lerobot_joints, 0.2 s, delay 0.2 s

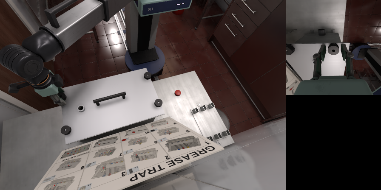R joints 48 96 191 191 0 -96 41, 609 -625 210, 0 0 -100, -100 -1 0, 46. Torso joints 589. Camera 931 -418 767, -38 19 -91, 32 95 6
{"j1.pos": 48.1, "j2.pos": 95.6, "j3.pos": 191.0, "j4.pos": 191.0, "j5.pos": -0.4, "j6.pos": -95.6, "j7.pos": 41.1, "grip.pos": 48, "t1.pos": 589.5}

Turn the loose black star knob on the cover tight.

{"j1.pos": 48.1, "j2.pos": 95.6, "j3.pos": 191.0, "j4.pos": 191.0, "j5.pos": -0.3, "j6.pos": -95.6, "j7.pos": -15.6, "grip.pos": 48, "t1.pos": 589.5}
